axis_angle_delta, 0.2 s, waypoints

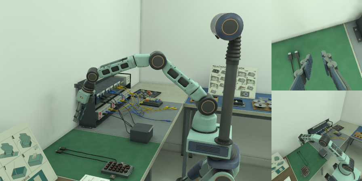R 720 192 959, 37 0 -93, 0 -100 0, 29. Base. Camera -61 1463 1536, 31 -91 -27, -94 -33 2

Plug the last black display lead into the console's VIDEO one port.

position: 1.2 5.6 -2.9; rotation: 0.50 -0.56 -0.66 0.2
base: 0.0 0.0 0.0
